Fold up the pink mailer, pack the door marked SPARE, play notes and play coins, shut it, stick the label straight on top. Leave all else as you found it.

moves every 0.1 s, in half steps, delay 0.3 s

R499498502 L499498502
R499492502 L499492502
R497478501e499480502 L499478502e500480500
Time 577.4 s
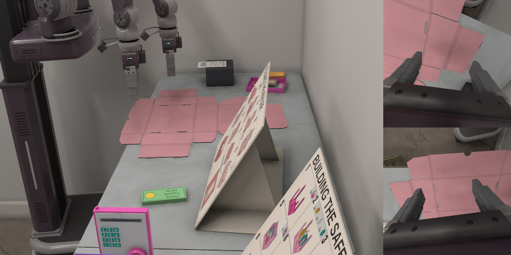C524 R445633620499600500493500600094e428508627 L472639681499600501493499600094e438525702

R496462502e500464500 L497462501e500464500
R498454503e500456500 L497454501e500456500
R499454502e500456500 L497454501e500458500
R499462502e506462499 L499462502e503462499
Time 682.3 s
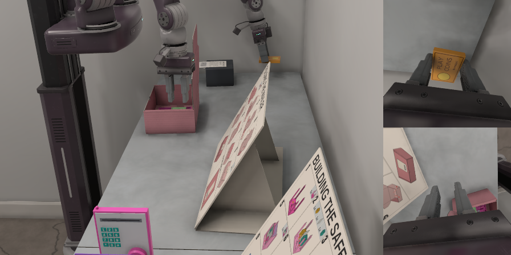C524 R483624568499600500403499524031e456506590 L564644726521598496518500598055e506535722

L413474498
L413490501
L444496501
L477498502
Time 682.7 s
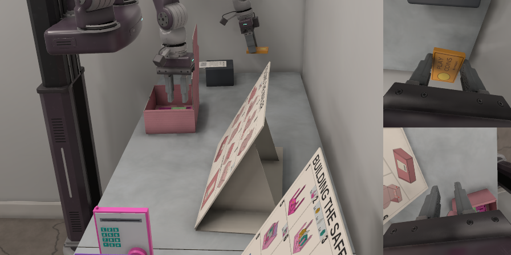C524 R482624568499600500403499524031e456506590 L548634724521598496519500598055e500518722

hold
hold
hold
B494497500
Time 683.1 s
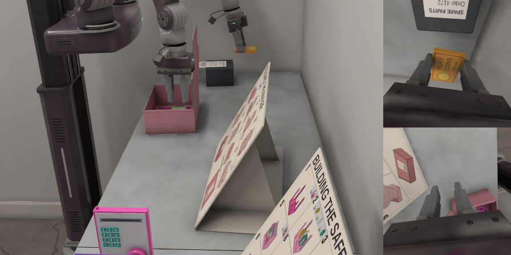C524 R483624568499600500403499524031e457506590 L541634724520598496519500598055e498515722

B483491499
B471485499
B460480499
L491494496 B451476499
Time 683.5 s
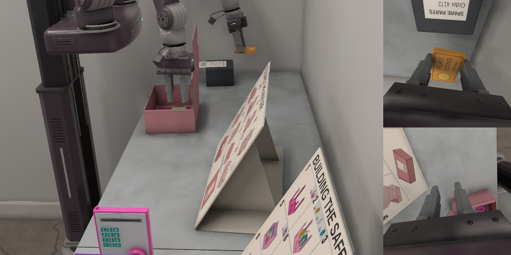C524 R480624567499600500403499524031e453505589 L539635723520598496519501598055e495515721

B446474498
B445473498
B446473498
B450474498
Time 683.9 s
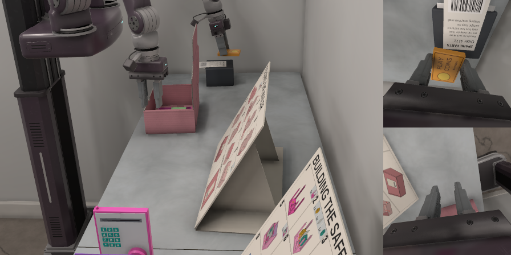C524 R458624558500600500403500525031e432505580 L518634714520598496519500598055e475515712

B456478498
B465483499
B476489500
B489494500
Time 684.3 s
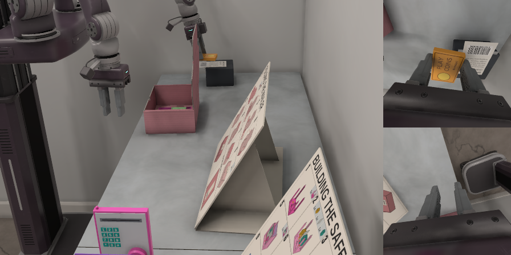C524 R435624547500600500403500525031e410506570 L496634703521598496520500598055e453515702

hold
hold
hold
hold
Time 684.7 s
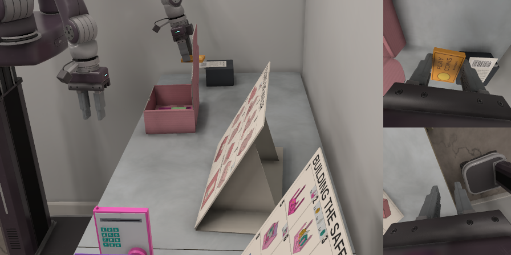C524 R429624545500600500403500525031e403506568 L489634701521598496520500598055e447515699

hold
R515494517 L463494466502522504500
R538492537 L435496428505546511500
R546490542 L436496408505558511500
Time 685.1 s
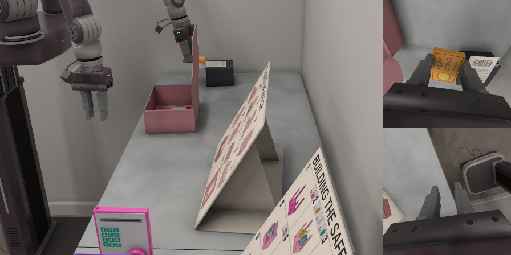C524 R429624545500600500403500525031e403506568 L490634701520598496520500598055e447515699

R545490541 L449498399502562508500
R545488544501498498500 L465498393499566504500
R544488546 L480500391497566501500
R544488546 L492500389497566498500
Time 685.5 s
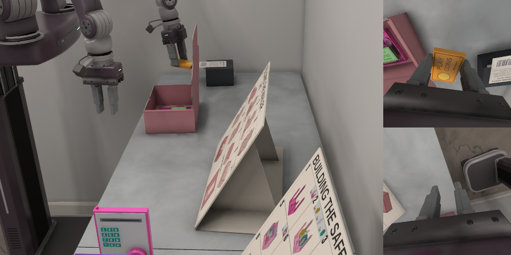C524 R438622553499600499403499525031e408505573 L478634683512599493556499583055e445512688

R545490544 L497502388495568497500
R544490543 L500504387494568498500
R545488544 L504504385491568499500
R544488546 L505504386491566499500
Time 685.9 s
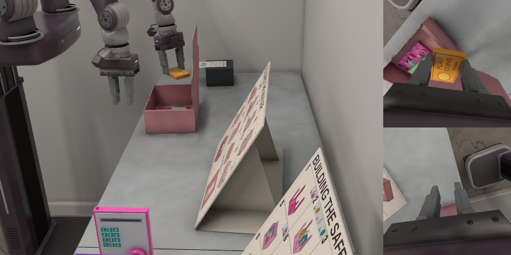C524 R448620562499600499403499525031e412505578 L475634659507599487589500546055e443514674

R542490542 L508504393489562498500
R524494525 L505502434492538497500
R507496512 L501500477
R498496503501500498500 L497498498498502499500
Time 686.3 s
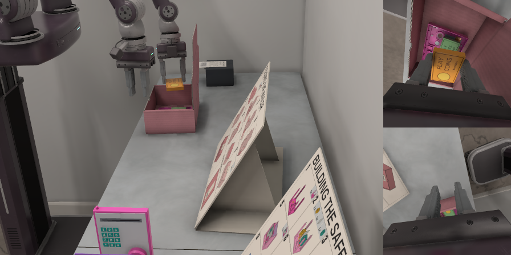C524 R458618571499600499403499525031e417506583 L477636635499598480600501499055e443520662

hold
R499498502
L500504500
L502534501
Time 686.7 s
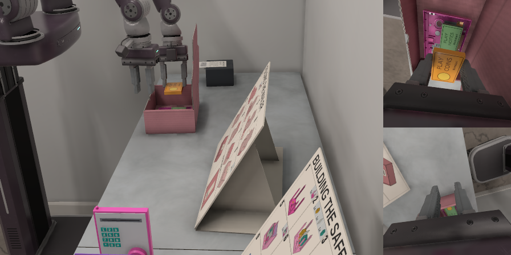C524 R459618572500600500403500524031e417505584 L477636632499598479600500493055e443521660

L503566502
L502582504
L501578503500500500500
L501554503
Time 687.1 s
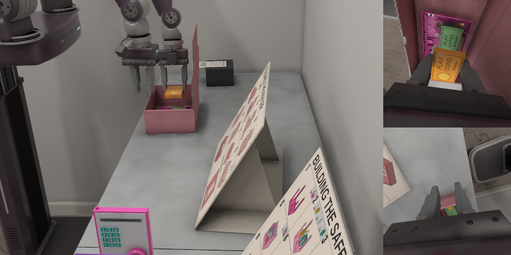C524 R459618572500600500403500525031e417506584 L477644632498598479600500493055e445528659

L499528502
L499510502
L497504501500500500517
L499502502
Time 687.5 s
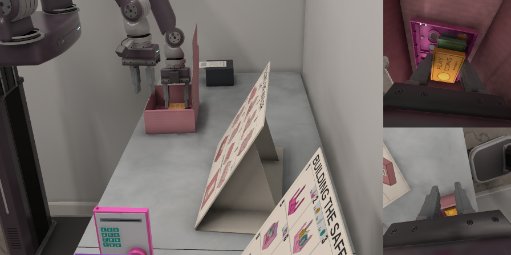C524 R459618572500600500403500524031e417506584 L478656632498598479600501493055e448539659

hold
hold
L497490501
L495458504
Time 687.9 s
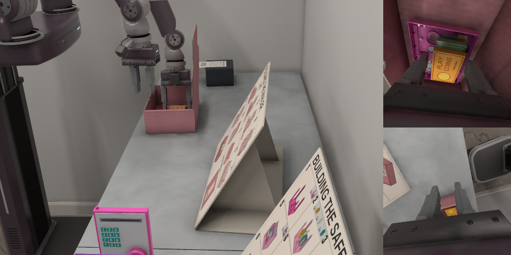C524 R459618572500600500403500525031e417506584 L478657632498598479600501493072e448540658

L490424508501500498485
R496498502 L473412518502498494500
R498494506 L454424530504498491464
R507474522499500494500 L444456535508498488500
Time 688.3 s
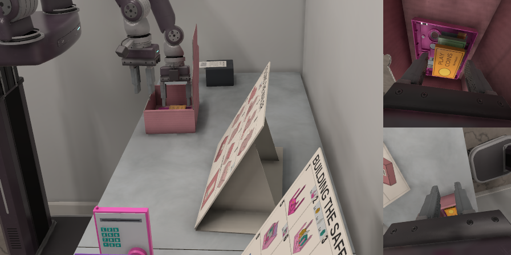C524 R459618572500600500403500524031e417506584 L477649633499598480600500493057e446532659

R519450541498500492500 L441486535509498487500e469462499
R524438551499500490500 L439500539510498485479
R527428561500498488500 L439512541510498485500
R529420569500498488500 L443524539509498487500
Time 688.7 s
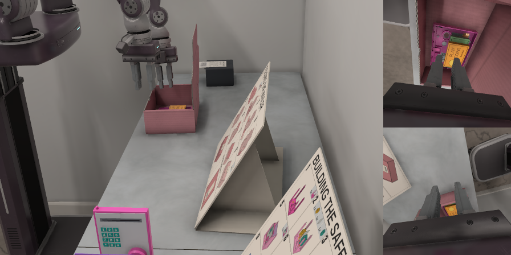C524 R461613577503600499403503525031e415502587 L467639639508598483599491495021e438517660

R535412574499500487500 L459520526505500492500
R540414574500498488500 L480510513
R551432572502494489500
R561456567503490492500 L499500502
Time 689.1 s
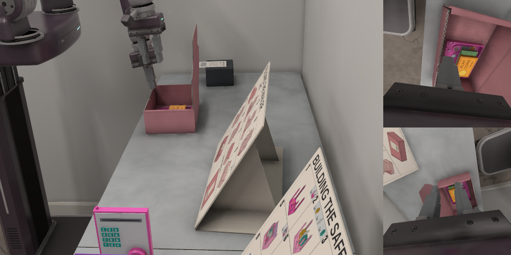C524 R467596591512599498404512524031e407494594 L456642646518598489598482495000e425520663

R568476561502486497500
R569488555501484498500
R569494552501484498500
R565496547501484498500
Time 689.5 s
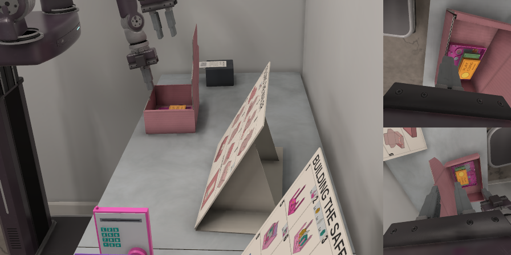C524 R480586605517599500403517517031e410494600 L456642646518598489598482495000e425520664

R543498533501488498500
R517500514
hold
hold
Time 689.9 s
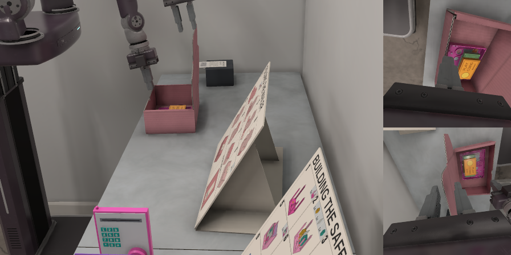C524 R493585614517599502402517507031e421500604 L456642647517598489598482495000e425520664

hold
hold
R504520501501500498497 L497508501501498498500
R507540500503500499496 L496516499
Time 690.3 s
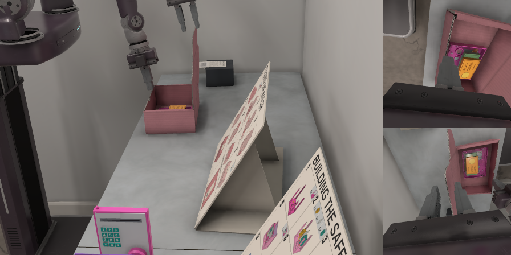C524 R493585615518598502402518507031e421500604 L456642646517598489598482495000e425520664

R506550499501500498500 L496518499
R504550501499500497494 L497512501
R505548503501500496500 L497508501
R506542502 L497506501
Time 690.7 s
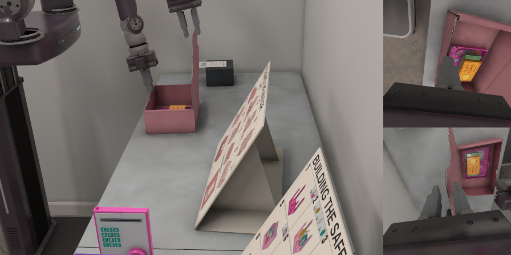C524 R495593614518598503402518507027e424503604 L455645646518598490598481496000e425523663

R504524501
L497506501
hold
R497498501
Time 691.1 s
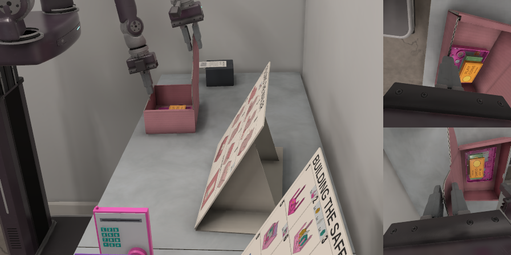C524 R496602615520598504402519507021e427508604 L455646646519598490598481496000e424524663

hold
hold
hold
hold
hold
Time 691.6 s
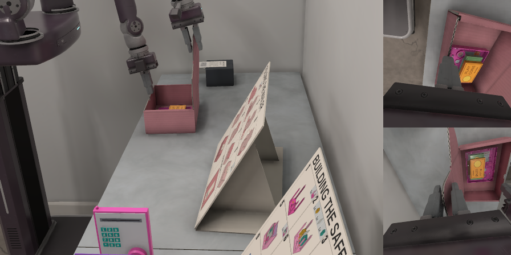C524 R496602615520598504402520507021e427508604 L455646646519598490598481496000e425524663

hold
R504502501502500494489
R517506499502498482500
R526510500504498469500
R528512504507496457497
R527512496504498454500
R522508493500498464500
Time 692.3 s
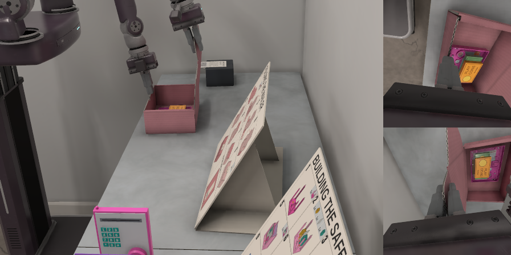C524 R500602615532595505405531507011e425508604 L455646646519598490598481496000e425524663

R512508500503496473500 L497506501
R509508501503496478500
R510508499500498478496
R510508499500498474500
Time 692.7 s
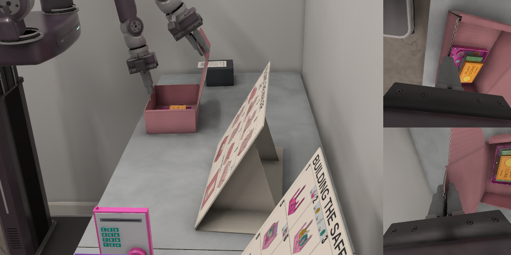C524 R504604615555583509416554506009e422509603 L456646646519598490598481496000e425524663

R512506500502496461500
R506504502503496466500e527486503
R496496499500500507500 L498498499500500500500
Re503492499
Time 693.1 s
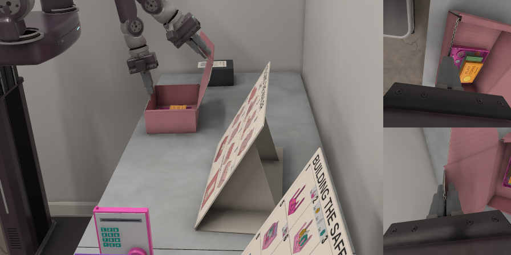C524 R506607615570571510428570505008e411523602 L456646646519598490598481496000e425524663

R494510506502500508505e462546496
R493508503e451562494
Re482528498
R499496502500500500497
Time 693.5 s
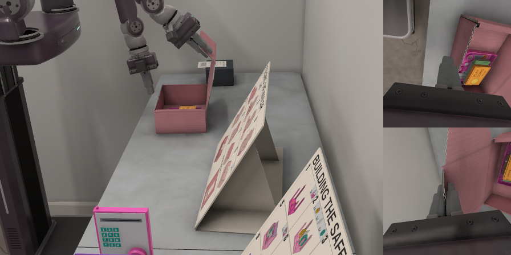C524 R507605614568573509427568505007e415517602 L456646646519598490598481495000e425524663

hold
R500498500
R499496502501500496497
R499496502500500488500
